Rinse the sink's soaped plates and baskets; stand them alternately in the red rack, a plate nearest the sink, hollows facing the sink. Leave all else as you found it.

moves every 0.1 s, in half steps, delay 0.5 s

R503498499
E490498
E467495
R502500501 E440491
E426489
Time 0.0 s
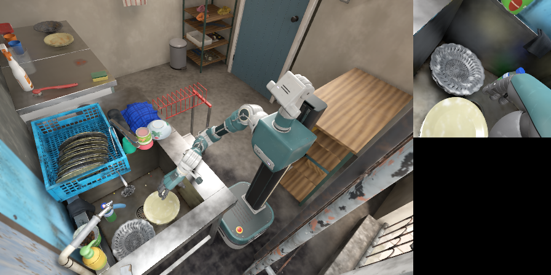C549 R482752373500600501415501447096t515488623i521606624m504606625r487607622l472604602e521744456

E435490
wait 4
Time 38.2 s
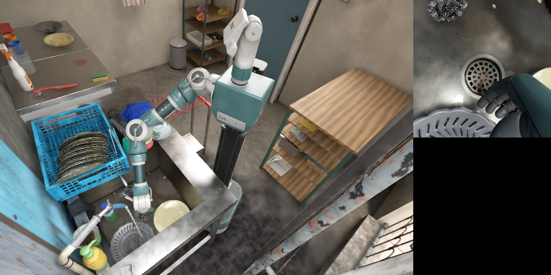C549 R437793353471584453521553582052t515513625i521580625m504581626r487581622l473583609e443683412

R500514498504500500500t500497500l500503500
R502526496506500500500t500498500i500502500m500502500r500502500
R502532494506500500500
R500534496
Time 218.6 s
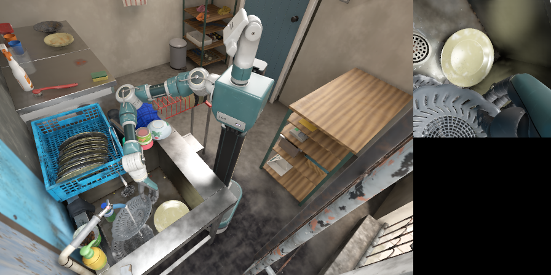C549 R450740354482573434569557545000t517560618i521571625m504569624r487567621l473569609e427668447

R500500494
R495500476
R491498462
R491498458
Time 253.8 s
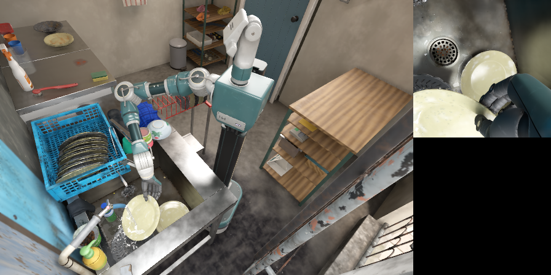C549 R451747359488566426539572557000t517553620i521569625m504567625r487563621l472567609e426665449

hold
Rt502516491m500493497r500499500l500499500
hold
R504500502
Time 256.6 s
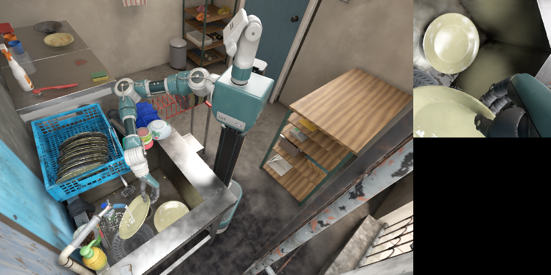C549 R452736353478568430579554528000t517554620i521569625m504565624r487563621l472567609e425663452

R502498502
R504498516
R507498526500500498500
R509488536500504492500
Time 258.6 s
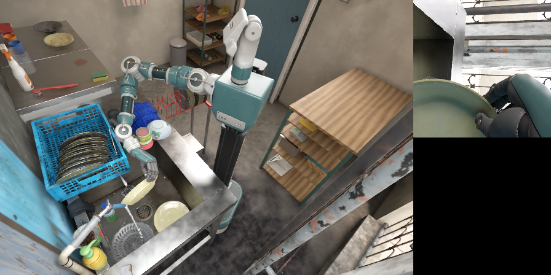C549 R454714369503565424598484490000t517555620i520569625m504565624r487563621l472567609e428650478

R501484476477524471500
R499486472475528473500
R499488470475530473500
R499490466473534471500
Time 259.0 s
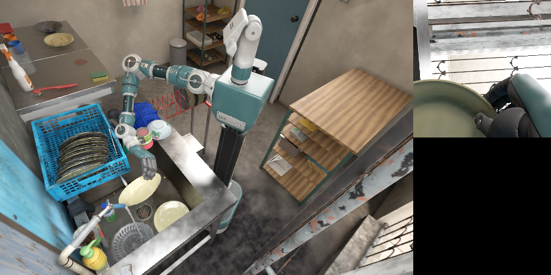C549 R454709367504555417590462479000t517555620i520569624m504565624r487563621l472567609e429648480

R499496466469538469500e512568482
R497502466469542469500
R495504470469542471500
R497506480477534479500
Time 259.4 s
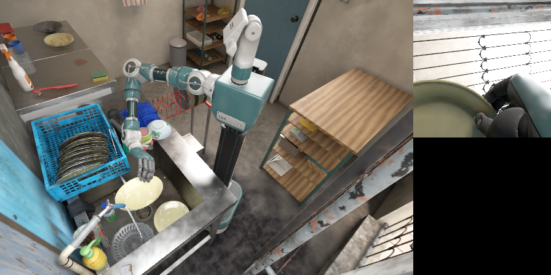C549 R453705362498541409575441472000t517555620i521569624m504565624r487563621l472567609e430653480

R500504488484522486500
R500500496492512494500
R502500498t500515491r501498499
hold
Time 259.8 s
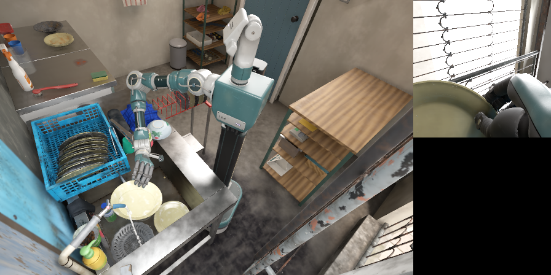C549 R452705354480524405552420469000t517555620i521569624m504565624r487563621l472567609e432667476

hold
hold
hold
hold
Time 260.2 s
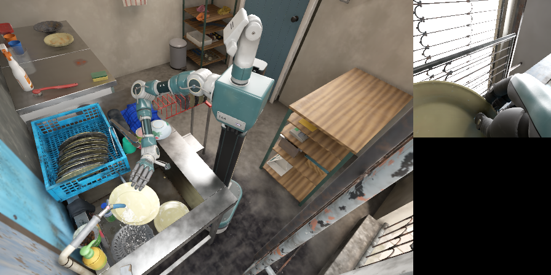C549 R450705352468517407540413470000t517555620i521569624m504565624r487564621l472567609e437678474

R504496500
hold
hold
R502498502
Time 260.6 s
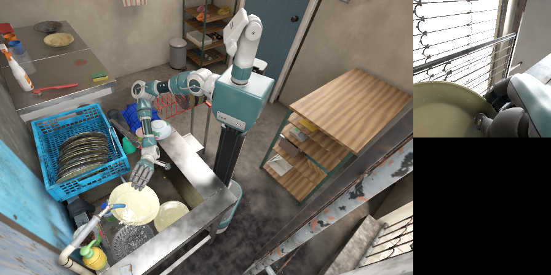C549 R450705352468517407540413470000t517555620i521569624m504565624r488563621l472567609e437679474

hold
R502500500498500500500
R504502498494504504500
R506504498490510506500
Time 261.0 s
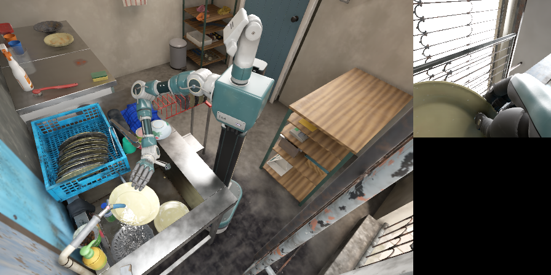C549 R450705352468517407540413470000t517555620i521569624m504565624r488563621l472567609e437679474

R512508496488512508500
R518508496488512508500
R524504495
R526500497
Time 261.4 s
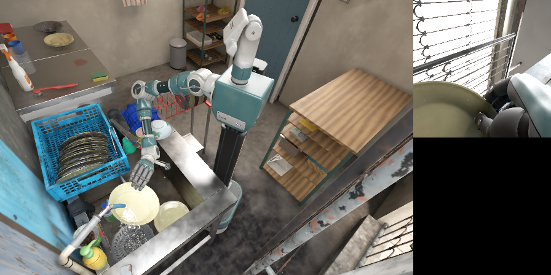C549 R450705352468516407540413471000t517555620i521569624m504565624r488563621l472567609e437679474

R524498497
R516498500500500502500
R504498500
R494498502
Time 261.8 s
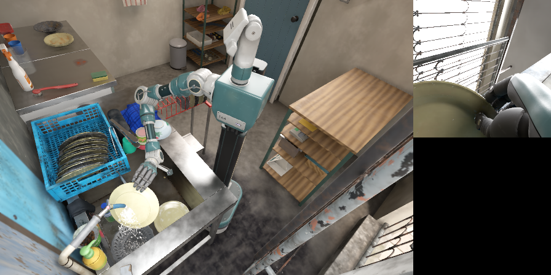C549 R452707351460508409543413474000t517555620i521569624m504565624r488563621l472567609e440685472

R484498502498500500500
R478498503
R476498503t500514492r500497499
R478498503
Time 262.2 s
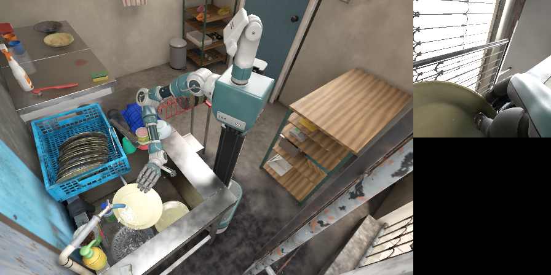C549 R456707350459507409543414474000t517555620i521569624m504565624r488563621l472567609e442688471

R482498502
R488498502
R492498502
hold
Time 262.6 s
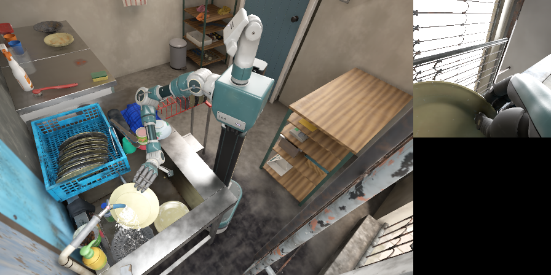C549 R452707351459507409543414474000t517555620i521569624m504565624r488563621l472567609e441686471

hold
R508498500
R512498500
R518496504502496502500
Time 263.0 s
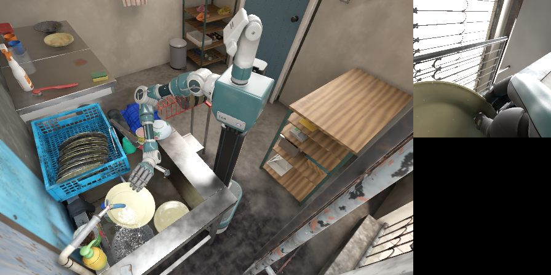C549 R448707351459507409543414474000t517555620i521569624m504565624r488563621l472567609e440685472

R528484515504486504500
R541472533508474506500
R554458557512460510500
R560450578514448512500
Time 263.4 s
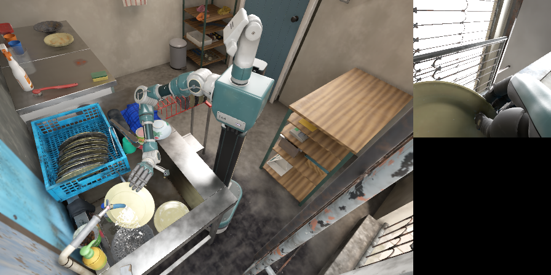C549 R448706351459507409543414474000t517555620i521569624m504565624r488563621l472567609e440685472

R559454598514444514500
R553466611512446516500
R545480623510448514500
R540488631510452512500
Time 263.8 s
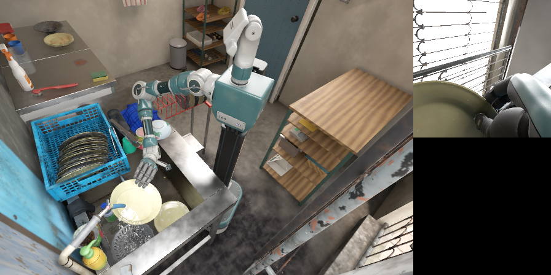C549 R455703355471510405549416476000t517555620i521569624m504565624r488563621l472567609e437679474

R530496635510454512500
R524502637508456512500
R518506640508456512500e512424508
R516508640508458510500
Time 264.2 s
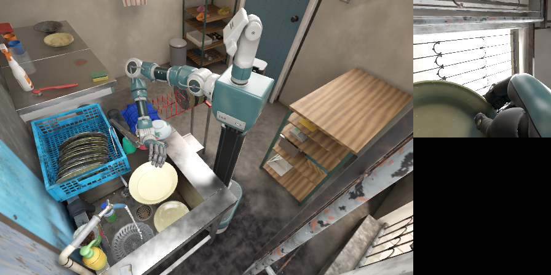C549 R467695376506519402563423489000t517555620i521569624m504565624r488563621l472567609e432653483

R510508640508460510500
R508508640510462510500
R504508640510462510500
R504508640510462508500
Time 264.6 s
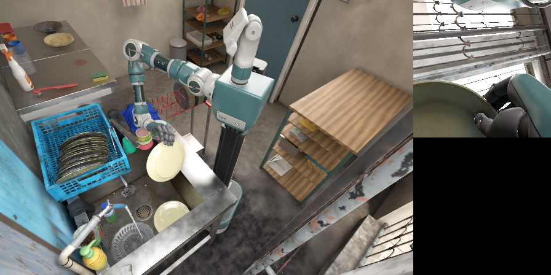C549 R474695404534527410570429505000t517555620i521569624m504564624r488563621l472567609e432631487

R500506640510464508500
R498506640510464508500
R496506640508464508500
R496506640508464508500
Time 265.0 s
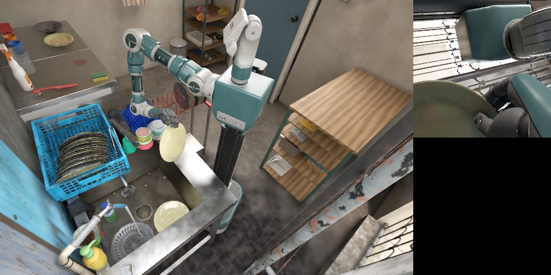C549 R476696430552534422572433519000t517555620i521569624m504564624r488563621l472567609e435618486

R492504638510466508500
R490506638510466508500
R488506638508464506500
R486506638506462506500
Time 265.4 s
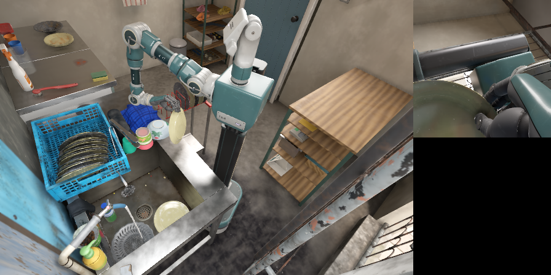C549 R477698463569544443569435533000t517555620i521569624m504564624r488563621l472567609e436612484

R484506638506462506500
R484506638506462506500
R482506639506462504500
R480506639506460504500
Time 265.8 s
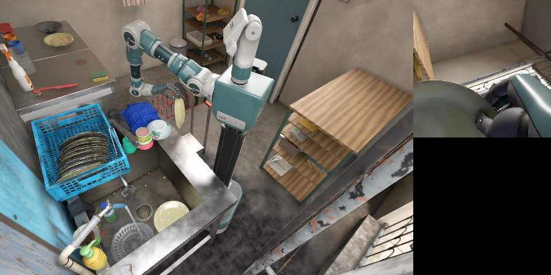C549 R476699489577550460564436543000t517555620i521569624m504564624r488563621l472567609e436611483

R478506637504460504500
R476506635504460502500
R475508629502460500500
R477506617502462500500
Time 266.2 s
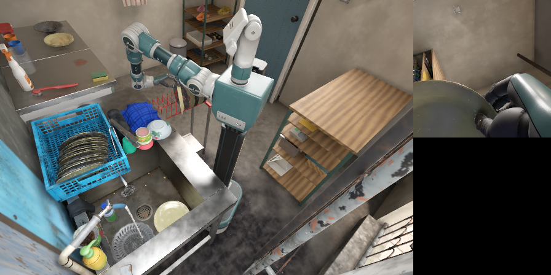C549 R472701522583554485552437558000t517555620i521569624m504564624r488563621l472567609e434614483

R482504587502470500500
R489500554502480500500
R497500524r500499500
R498498506500496500500
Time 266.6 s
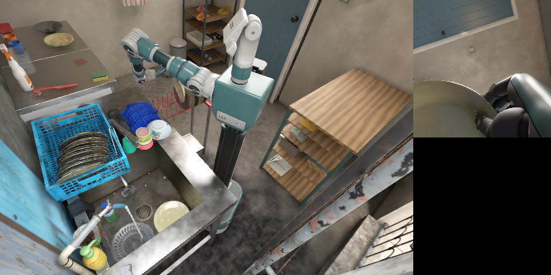C549 R467702551583556509536436568000t517555620i521569624m504564624r488562621l472567609e433620484

hold
R500498498
hold
hold
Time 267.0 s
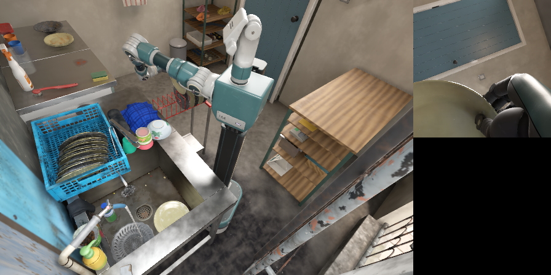C549 R464703568580555524523436573000t517555620i521569624m504564624r488562621l472567609e432627486

R502500496
hold
hold
hold
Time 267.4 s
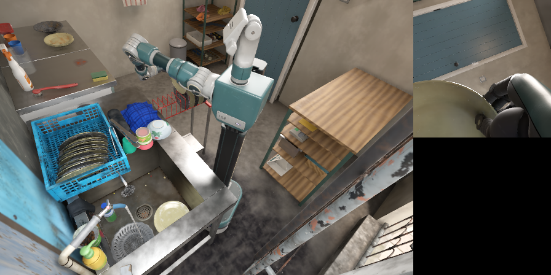C549 R464703568580555524522436573000t517555620i521569624m504564624r488563621l472567609e432627486

R502506498500500498500
R502518498496498498500
R502534500494498498500
R502544500494500500500
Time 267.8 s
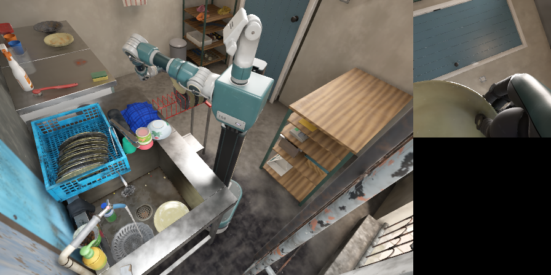C549 R464704568580555524522436573000t517555620i521569624m504564624r488563621l472567609e432627486

R504552496496500502500
R504554494500500506500
R506556494500500512500
R508556496500502516500
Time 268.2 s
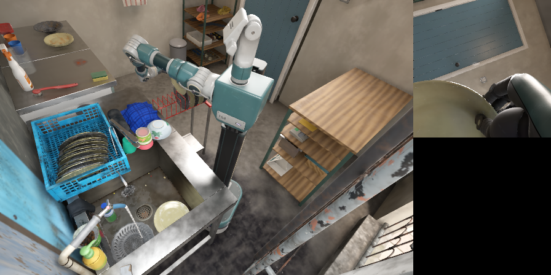C549 R464706568580555524521437575000t517555620i521569624m504564624r488563621l472567609e432629486

R512556496500504516500t499513493r500499500
R512556496500504516500
R510552496500504516500
R508546496500502514500
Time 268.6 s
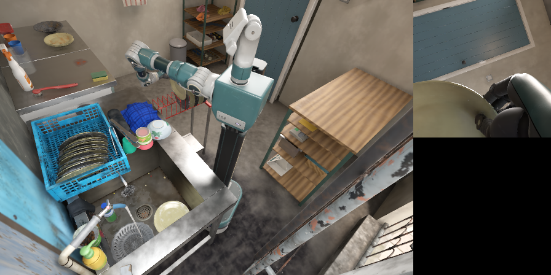C549 R464717568579557523523439576000t517555620i521569624m504564624r488563621l472567609e433636488

R508542494502502512500
R506536494502502510500
R504528494502502506500
R502520494502500504500
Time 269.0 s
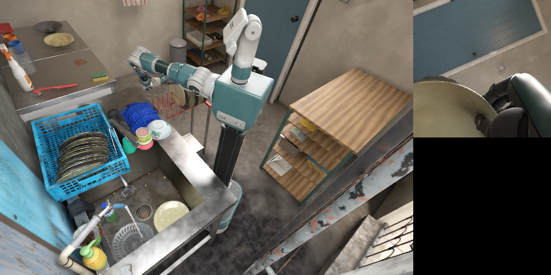C549 R466730567572566521532442575000t517554620i521568624m504564624r488563621l472567609e434643490

R502514496
R502508496
hold
hold
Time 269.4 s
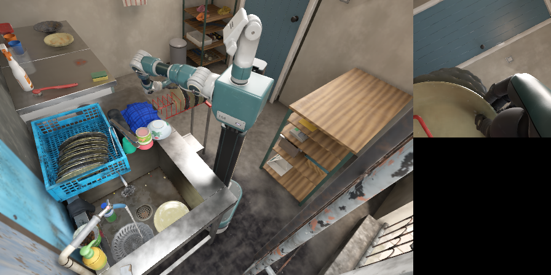C549 R467739567567572520537444574000t517554620i521568624m504564624r488563621l472567609e435649491

hold
hold
hold
R500496498
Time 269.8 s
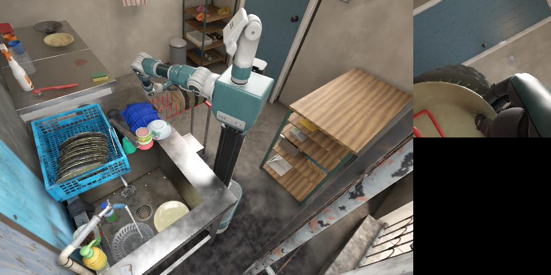C549 R467742566566572521538444573000t517554620i521568624m504564624r488563621l472567609e436652491

hold
hold
hold
Rt500508496i500493498m500497499r500499500
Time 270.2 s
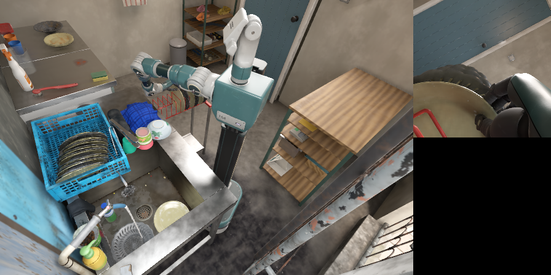C549 R467742566566572521538444573000t517554620i521568624m504564624r488563621l472567609e436652491

R502498496t500501500i500499500m500499500r500499500
Rt500499500i500501500m500501500r500501500l500501500
Rt500499500i500502500m500502500r500502500l500502500
Rt499498500i500502500m500503500r500503500l500503500
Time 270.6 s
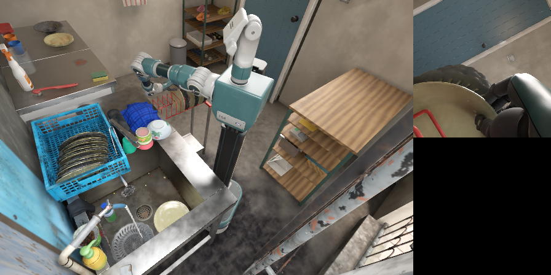C549 R467742566566572521538444573000t517554620i521568624m504564624r488563621l472567609e436652491

Rt499498500i500502500m500503500r500504500l500504500
Rt499484502i500508500m500508500r500508500l500508500
Rt499471503i500514501m500513500r500512500l500511500
Rt499467503i500517501m500516501r500513500l501512500
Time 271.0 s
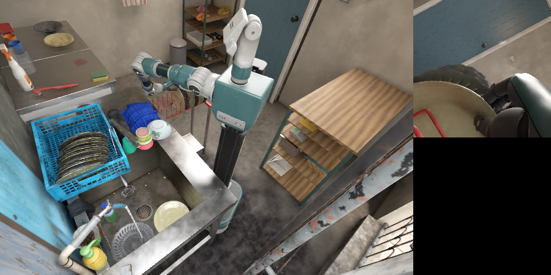C549 R467742566566572521538444573000t517552621i521570625m504566625r488563621l472567609e436651491

Ri500511500r500510500l501507500
Rt499487500i500504499m500504500r500505500l500503500
Ri500499500m500499500
Rt500497500m500497500r500499500
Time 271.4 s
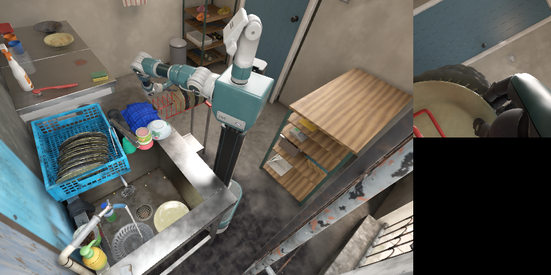C549 R467742566566572521538444573015t516544622i521576625m504572625r488570621l472574609e436651491

Rm500496500r500499500
hold
R500496498i500499500
R498490496i500498500
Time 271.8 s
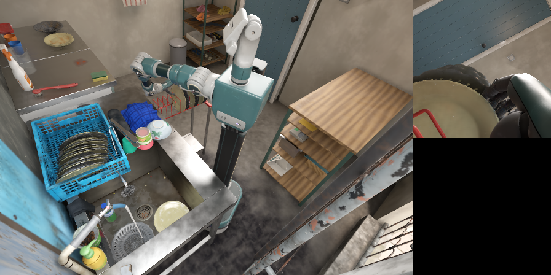C549 R467742566566572521538444573056t515516624i521589625m504585626r488581621l473583609e436651491

R494478494i500497500
R488462490i500496500
R480444491i500495500
R480426483502500500500
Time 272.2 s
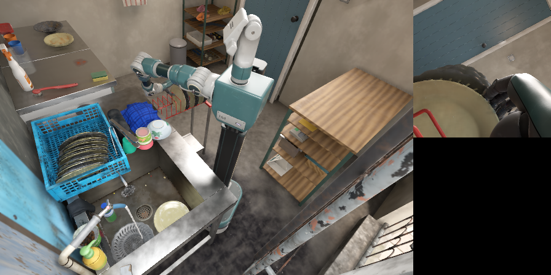C549 R467742566566572521538444574056t515513624i521588626m504581625r488581622l472583609e436651491

R485412470502502500500i500497500
R501416446500508500500
R524436419500516500500
R545464397498524500500
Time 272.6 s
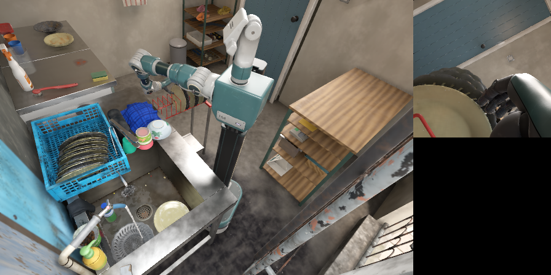C549 R465736565566572521538444574054t515513624i521584625m504580625r488581622l472583609e435647491

R557488384498528500500
R563504378498528500500
R565512374496528500500
R563516374494528498500e506496510
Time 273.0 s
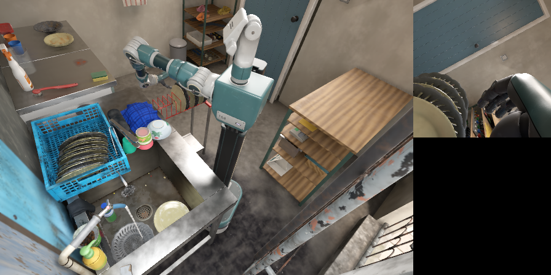C549 R463720557566572519541444572052t515513624i521581626m504580625r488581622l472583609e432631487

R561518374494528498500
R559518372494526498500
R555516371494524496500
R551516369494522496500
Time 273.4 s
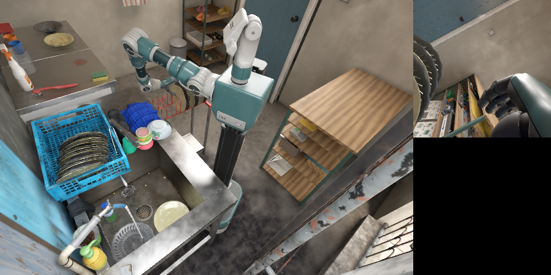C549 R475718533568573506553444564052t515513624i521580626m504580625r488581622l472583609e433620483

R548516367494522498500
R546516365492522498500
R542514365492520498500
R536512363490518500500
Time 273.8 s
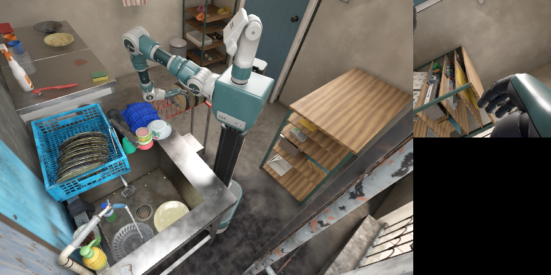C549 R486721507568572491564446555052t515513624i521580626m504580625r488581622l472583609e434618485

R530512361490516500500
R526512361490514500500
R520512359488514502500
R514514360486512504500
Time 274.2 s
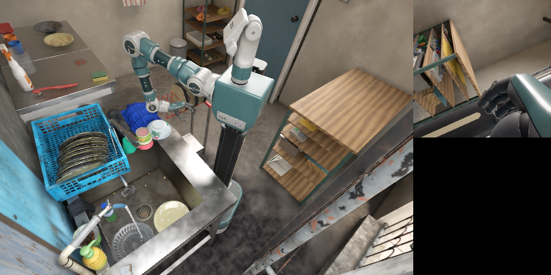C549 R496724479568570478570447548052t515513624i521580626m504580625r488581622l472583609e433622486

R508516360486510506500
R502520360486508508500
R492524360486504510500
R484528362484500514500
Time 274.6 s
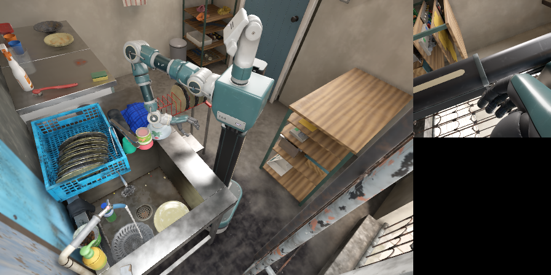C549 R501726451565569468575450544052t515513624i521580626m504580625r488581622l472583609e432632487

R478530365485498520500
R472536369487494526500e500580426
R465542373489490530500
R459548379491488536500
